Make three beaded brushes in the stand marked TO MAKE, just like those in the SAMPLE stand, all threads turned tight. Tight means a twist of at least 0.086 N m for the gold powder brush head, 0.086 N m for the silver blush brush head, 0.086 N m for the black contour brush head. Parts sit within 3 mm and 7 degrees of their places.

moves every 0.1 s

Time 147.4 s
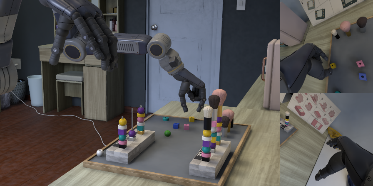C513 R479525427500600500592500461096t515488623i521606624m504606625r487607622l472604602e424538460 L550585572500600500401500489016t515475624i515432626m507457574r490459566l479461559e452536601

hold
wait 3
L498499499
hold
L499499499
hold
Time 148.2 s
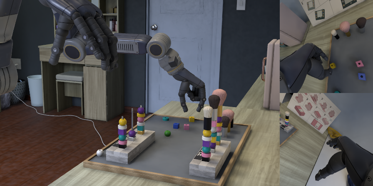C513 R479525427500600500592500461096t515488623i521606624m504606625r487607622l472604602e425538460 L550585571500600500401500489016t515475624i515432626m507457574r490459566l479461559e451536601

hold
L499508500500501500500t500498499i500503499
L499516500500502500500t501494499i501507498m500500498r500500498l500500498
L499518500t500499500i500502500m499500501r500501500l500501500
L499514500t500496499i500504499m499500499r500500499l500500499
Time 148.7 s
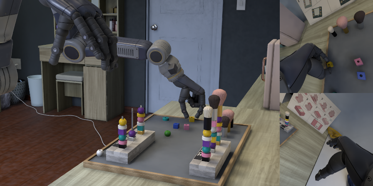C513 R479525427500600500592500461096t515488623i521606624m504606625r487607622l472604602e425538460 L550591571499600500400499491010t515472624i516436625m506457573r490460565l479461559e451537600

L499508500m500500497r500500497l500500498
Lt500500501i500499501m500499501r500500501l500500501
Lt500500501i500501500m500500501r500500501l500500501
Lt500498500i500503500m500500499r500499499l500500499
Lt500497500i500503500m500500501r500500501l500500501
Lt500496501i500502501
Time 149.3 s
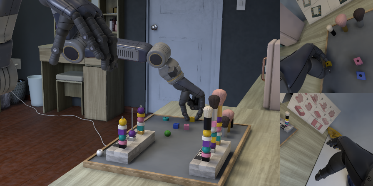C513 R479525427500600500592500461096t515488623i521606624m504606625r487607622l472604602e425538460 L550593571500600500400500491006t515469624i516439625m506457572r490459564l478461558e451537599

Lt500497501i500503501
Lt500496500i500504500
Lt500497499i500504499
Lt500494497i501506497m500500497r500500497l501500497
hold
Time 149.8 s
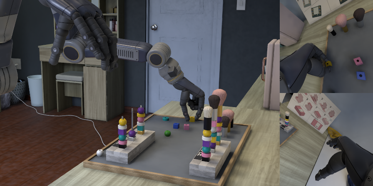C513 R479525427500600500592500461096t515488623i521606624m504606625r487607622l472604602e425538460 L550593571500600500400500491004t515468625i516440626m506457573r490460566l479461559e451537599

L499498500t500491498i501508498m500500497
L499495500m500500497r500500497l500500497
L498488498t501492499m500500497
L495480495e500498503
L488475485500502500500m500500497r499499498l500499498e496500501
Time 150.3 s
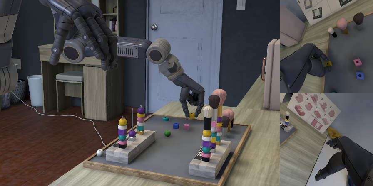C513 R480525427500600500592500461096t515488623i521606624m504606625r487607622l472604602e424538460 L549588570500600500400500491004t515467625i516440626m506456569r491460561l479461555e451537600

L480473475500505500500e493503497
L475473467500506500500e491505494
L473474464501506500500m500499498r500499498l500499499e493505492
L472476463500507500500e494504491
L471478463500507500500e496504491
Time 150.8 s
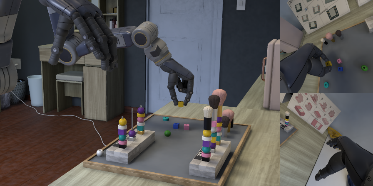C513 R479525427500600500592500461096t515488623i521606624m504606625r487607622l472604602e424538460 L537574553500600500400500502004t515467625i516440626m507455565r490459558l478459553e446539596

L471479463500507500500e499504491
L471479462500507501500e503503490
L471481461500507501500e505502489
L471482461500506500500e507502489
L470482461500506500500e510502488
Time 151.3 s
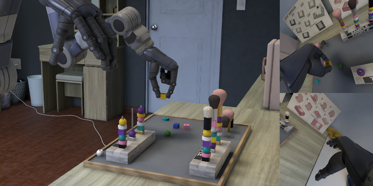C513 R479525427500600500592500461096t515488623i521606624m504606625r487607622l472604602e424538461 L522563532500600500401500514004t515467625i516440626m507455565r490459558l478459553e447541591

L470483461500507500500e514502488
L470485461500507500500e518501487
L470487461500506501500e522499486
L472490463499506501500e523497486
L474495467499505500500e520497486
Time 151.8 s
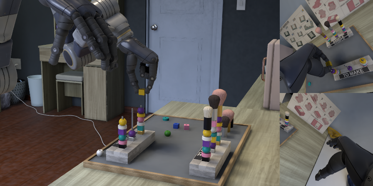C513 R479525427500600500592500461096t515488623i521606624m504606625r487607622l472604602e424538461 L506556511500600500403500526004t515467625i516440626m507455565r490459558l478459553e456541583

L482503478500503500500
L490509488
L496508496
hold
hold
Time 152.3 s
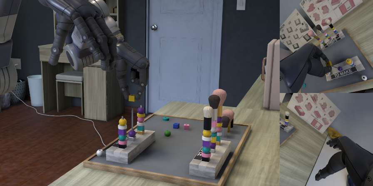C513 R479525427500600500592500461096t515488623i521606624m504606625r487607622l472604602e424538460 L501558504500600500404500528004t515467625i516440626m507455565r490459558l478459553e458541581

hold
hold
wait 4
L499507503
L500514504500499500500
L500514503
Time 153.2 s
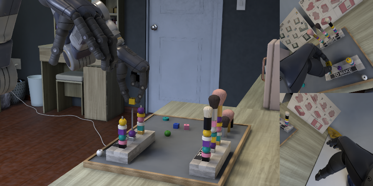C513 R479525427500600500592500461096t515488623i521606624m504606625r487607622l472604602e424538460 L501561505500600500404500528004t515467625i516440626m507455565r490459558l478459553e454542581

L499511501
L499513501
L499517501e491501504
L499524501e493500507
L499529501e496499509
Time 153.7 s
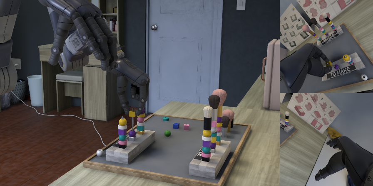C513 R479525427500600500592500461096t515488623i521606624m504606625r487607622l472604602e424538460 L501570505500600500404500528004t515467625i516440626m507455565r490459558l478459553e449542583

L499526501
L499519501
L498510501
L499502501
hold
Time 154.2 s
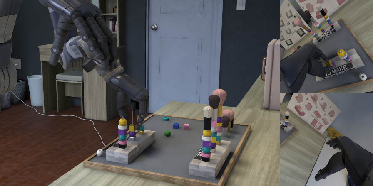C513 R479525427500600500592500461096t515488623i521606624m504606625r487607622l472604602e424538460 L501579505500600500404500528004t515467625i516440626m507455565r490459558l478459553e449542586

hold
Lt501494498i501505498
L499499501t500498500i500502500
Lt500501500i500499500
L499498500t500502500i500498500
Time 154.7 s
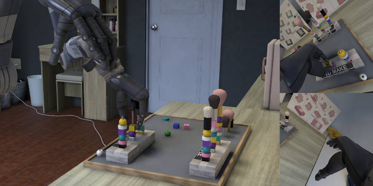C513 R479525427500600500592500461096t515488623i521606624m504606625r487607622l472604602e424538460 L501579505500600500404500528006t515468625i515439626m507455565r490459558l478459553e449542586

Lt500503500i500497500
L499496501t500504500i499496500
L499486501t500504500i499495500m500501503r500501503l500500502
L500476501m500501505r500502503
L499473500m500499504r500501506l501502505
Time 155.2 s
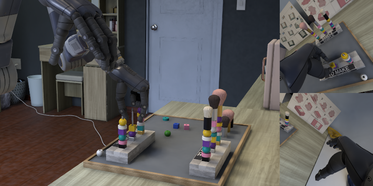C513 R479525427500600500592500461096t515488623i521606624m504606625r487607622l472604602e424538460 L501572505500600500404500528013t515473625i515433626m507456569r490460561l478459554e449542584

L498475500m500499504
L498484501m500500502l501501504
Lm500500502r500500502l500500502
Lm499500502
Lr500500501l500500501
hold
Lt500504501i500495501m500500501
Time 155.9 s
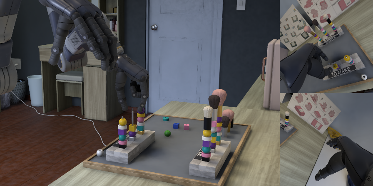C513 R479525427500600500592500461096t515488623i521606624m504606625r487607622l472604602e424538460 L501566505500600500404500528014t515473625i515433626m506456573r490460566l479461559e449543581

Lt500516502i499482502
Lt500529500i500473500m500501501
Lt500532498i500469497m500501501
Lt500525496i501478496
hold
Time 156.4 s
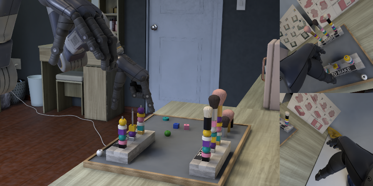C513 R479525427500600500592500461096t515488623i521606624m504606625r487607622l472604602e424538460 L501566505500600500404500528060t515504625i515401626m506456574r490460566l479461559e449543581

hold
hold
L504501510t500491501i500504501
L509502522500499499500t501484501i500511502
L513505535500498499500t500484498i500511501
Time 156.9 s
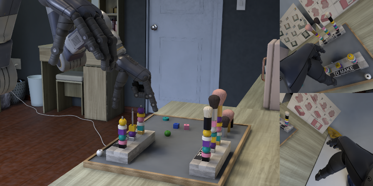C513 R479525427500600500592500461096t515488623i521606624m504606625r487607622l472604602e424538460 L502567508500600500404500527066t515507624i515397625m506457574r490460566l479461560e447543584

L516508544500497500500t500488493i500514496
L518510550500496501500t501487485i500511491
L519510551499496500500t501490486i501514483
L518511550500497500500t501489489i501511486
L518511549500497500500t501491495i501510492e498474539
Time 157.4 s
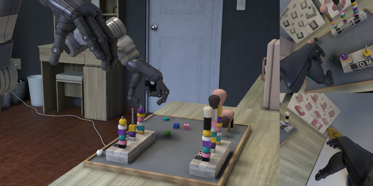C513 R480525427500600500592500461096t515488623i521606624m504606625r487607622l472604602e424538460 L513572535500600500402500521029t516484608i516422610m506457574r490460566l479461560e448532609

L519512548500496500500t500495498i499498501e503469538
L519513549500496500500t500494499i500500499m500500498r500500498l500500498e507464536
L519514549500496500500t500499500i501504499m500500501r500500501l501500500e502469529
L518515548500496500500t500499500i500502498m500500501r500500501e495478520
L517517546500497500500i500504500m500500501r500500501l500500501e493485514
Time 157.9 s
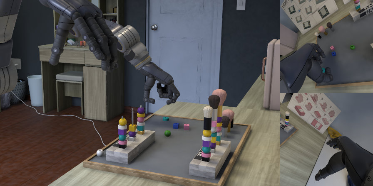C513 R480525427500600500592500461096t515488623i521606624m504606625r487607622l472604602e424538460 L523580562500600500401500514020t517477606i517427608m506457574r490460566l479461559e448516627

L516520541500497499500i500503499m500500499r500500499e495489509
L511521529i500503500m501500500r500499500e498496503
L505519516t500499500m500500499
L501511506t500501500m500500501r500500501
Lt501500500
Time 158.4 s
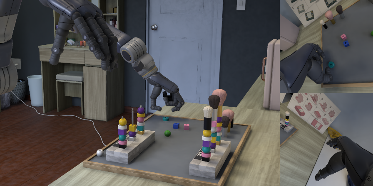C513 R480525427500600500592500461096t515488623i521606624m504606625r487607622l472604602e424538460 L529590575500600500401500511018t517476606i517430608m506457574r490459566l479461559e447513629

L499499499
hold
hold
Lt499500500
L499499499
hold
hold
L499499499
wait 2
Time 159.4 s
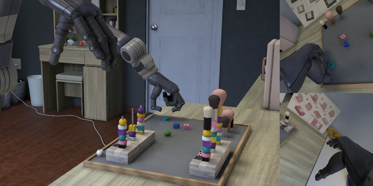C513 R479525427500600500592500461096t515488623i521606624m504606625r487607622l472604602e424538460 L529590575500600500401501511018t517476606i517430608m506457575r490460567l479461560e447514629

L499508500
L499516500
L499518500
L499514500
L498508500
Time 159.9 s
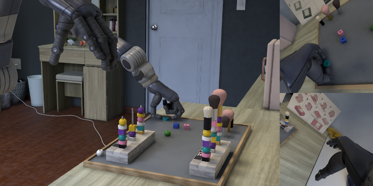C513 R480525427500600500592500461096t515488623i521606624m504606625r487607622l472604602e424538460 L529597575500600500401500511018t517476606i517430608m506457575r490460567l479461560e446517626

hold
hold
hold
Lt501496500i501504500
Lt501495500i501510500
Li501505500
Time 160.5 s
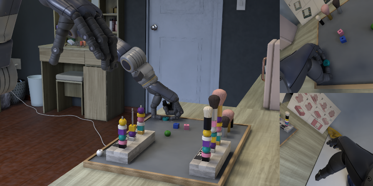C513 R479525427500600500592500461096t515488623i521606624m504606625r487607622l472604602e424538460 L529598575501600500401501511012t517473606i518436607m506457575r490460567l479461560e446517626

Li500505500
Li500503500
Lt500498500
Li500500501
Lt500499499i500501499m500500499r500500499
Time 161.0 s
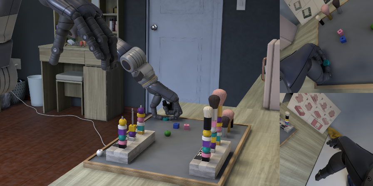C513 R479525427500600500592500461096t515488623i521606624m504606625r487607622l472604602e424538460 L529598575501600500401501511009t517471607i518438608m506457575r490460567l479461560e446517626

Lt500498499i500503499m500500497r500500497l501500497
L499498500
L499495499t501497499i501505499m500500497r500500497
L498488497m500500497r500500497l500500497
L497480493t500497499i501505498m500500497r500500497
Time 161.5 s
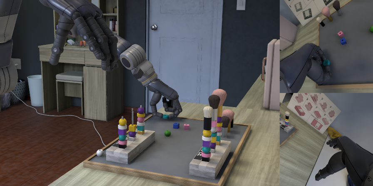C513 R480525427500600500592500461096t515488623i521606624m504606625r487607622l472604602e424538460 L528595575500600500401501511007t518470606i518439608m506457571r490460563l479461556e446517626

L492473481500505500500m500500497r500500497
L487471467500510500500m500500497r500500497l500499498
L483472459500513500500e516491503
L482474456500514500500m500500497r500499498
L481476454500514500500
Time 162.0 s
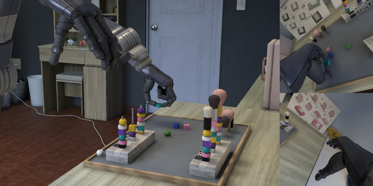C513 R479525427500600500592500461096t515488623i521606624m504606625r487607622l472604602e424538460 L521580555501600500405501531007t518469607i518438608m506456566r490459558l479460553e451513628

L481477454500514500500m500499498r500499499l500499499
L481478454500514500500
L481479454500514500500r499499499
L481480453500514500500e532503482
L481480452500514500500
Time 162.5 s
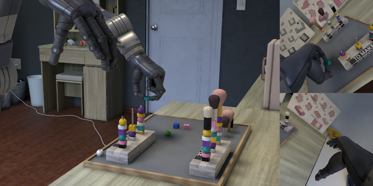C513 R479525427500600500592500461096t515488623i521606624m504606625r487607622l472604602e424538460 L511568530501600500417500555007t518469607i518438608m506456564r490458557l478459552e465514621

L481482452500514500500
L481483453499514500500
L482486457499512500500
L484491462500509500500e524504470
L488498475500505500500
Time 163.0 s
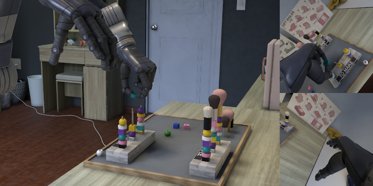C513 R479525427500600500592500461096t515488623i521606624m504606625r487607622l472604602e424538460 L503562508500600500430500571007t518469607i518438608m506456564r490458557l478459552e481518606

L494504487
L497504496
hold
hold
hold
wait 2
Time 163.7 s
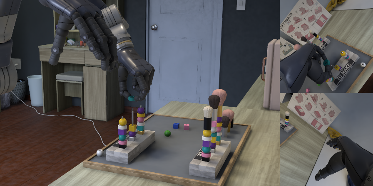C513 R479525427500600500592500461096t515488623i521606624m504606625r487607622l472604602e424538461 L502563504500600500431500572007t518469607i518438608m506456564r490458557l478459552e482519603

L500500500
L500500501
hold
hold
hold
L498506501
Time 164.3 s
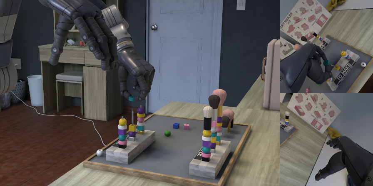C513 R479525427500600500592500461096t515488623i521606624m504606625r487607622l472604602e424538461 L502563505500600500431500572007t518469607i518438608m506456564r490458557l478459552e481519603

L498513501
L498513501
L499511501
L499510501
L499511501
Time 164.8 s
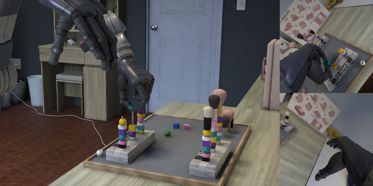C513 R479525427500600500592500461096t515488623i521606624m504606625r487607622l472604602e424538460 L501569505500600500431500572007t518469607i518438608m506456564r490458557l478459552e479521603

L499517500
L499523500
L499521500
L499515501
L499508500
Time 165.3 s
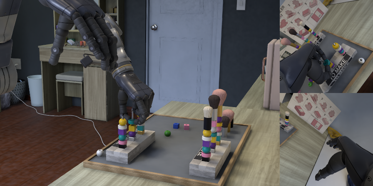C513 R479525427500600500592500461096t515488623i521606624m504606625r487607622l472604602e424538460 L501579505500600500431500572007t518469607i518438608m506456564r490458557l478459552e476523603

hold
hold
hold
Lt499499500i500504500r500499500
Lt500503507i498495510m500500501
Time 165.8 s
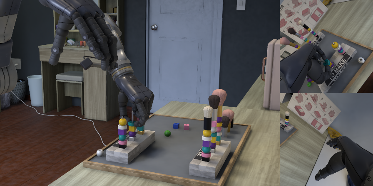C513 R479525427500600500592500461096t515488623i521606624m504606625r487607622l472604602e424538461 L501580505500600500431500572007t518469607i518438608m506456564r490458557l478459552e475524603

Lt498519516i497476517m500501505r500500502l500500501
L499500501t495531517i496465514m500500506r500500504l500500503
Lt499534510i500467506m500500506r500501503l500501503
Lt501525501m500500506r500502506l501502505
Lt501513498i501492499
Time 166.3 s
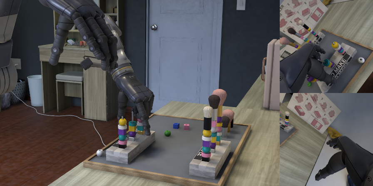C513 R479525427500600500592500461096t515488623i521606624m504606625r487607622l472604602e424538461 L501580505500600500431500572064t516506625i515399625m506456572r490459562l478460556e475524603

Li500496498r500501504l501501504
Lr500500502
hold
L499493500t500493501i500507500
L499482500t500489501i500511500
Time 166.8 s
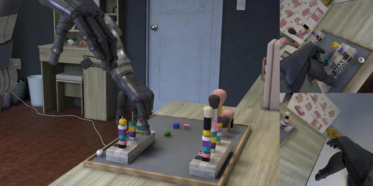C513 R479525427500600500592500461096t515488623i521606624m504606625r487607622l472604602e424538460 L501579505500600500431500572067t515510624i515399625m506456574r490460566l479461560e476523603

L499471500t500486501e512490501
L499462500t500488500i500511500
L498463500500505500500t500488500i500513500
L497470499500512500500t500488500i500513500
L495477498500517500500t500488500i500512500
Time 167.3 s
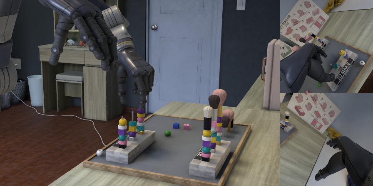C513 R479525427500600500592500461096t515488623i521606624m504606625r487607622l472604602e424538461 L501562505500600500437501578037t515490625i515421625m506456574r490460566l479461560e483516604

L491481496500518500500t500490500i500512500
L487488493500518500500t500491500i500505500
L484496491500519500500t500491500i500505500
L483504491500519500500t500500499i500504499
L483510491500519500500t500496499i501510498m500500497r500500497l500499498
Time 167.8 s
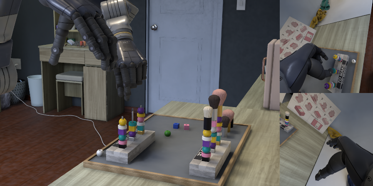C513 R479525427500600500592500461096t515488623i521606624m504606625r487607622l472604602e424538461 L494557501501600500468500595018t515477624i515431625m506456574r490460566l479461560e490507604

L484514492500519501500t499500500i500501500m499500500r501500500l500499500
L486516493500518501500t500495500i500502500m500500499r500500499l500500499e513488491
L487516494500518500500t500499500i499496501m500500502r500500502l500500501
L487516493500519500500t500498500i499501500m500500501r500500501
L488517494500519500500t500494499i500505499m500500498r500500498l501500499
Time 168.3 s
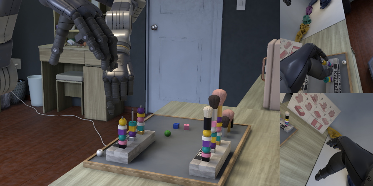C513 R479525427500600500592500461096t515488623i521606624m504606625r487607622l472604602e424538460 L487566497500600500503500600015t515475624i515434625m506457574r490460566l478461559e497501599

L489518495500518500500t500499500i500501500m500499500r499500500l501500500
L490518495499518500500i500497500m500500501r500500501
L489519495499519500500
L490519495500519500500
L491519496500519500500
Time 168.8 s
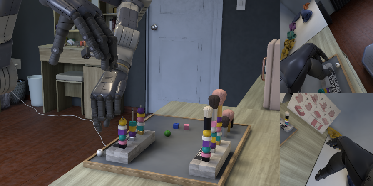C513 R479525427500600500592500461096t515488623i521606624m504606625r487607622l472604602e424538460 L482577494500600500537500593014t515473624i515433625m506456575r490460566l479461559e501501590

L493519497500516500500
L495519498500510500500
L497515500500505500500
L498507501
Le501498498
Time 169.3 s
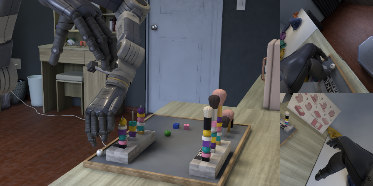C513 R479525427500600500592500461096t515488623i521606624m504606625r487607622l472604602e424538460 L480585493499600500552500585014t515473624i515432625m506457575r490460566l479461559e499506585

hold
hold
L500508500
L500516500
L499518500
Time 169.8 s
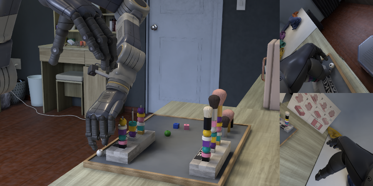C513 R479525427500600500592500461096t515488623i521606624m504606625r487607622l472604602e424538461 L480588493499600500552500585014t515473624i515432625m506457575r490460566l479461559e499508584

L500515500
L499508500
L499502500
hold
hold
Lt500497500i500502500
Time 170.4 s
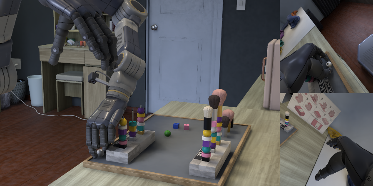C513 R479525427500600500592500461096t515488623i521606624m504606625r487607622l472604602e424538461 L480593493499600500552500585014t515473624i515433625m506457575r490460566l479461559e497510584

Lt500496500i500508500
Li500503500
Lt500497500i500504500
Lt500497500i500503500
hold
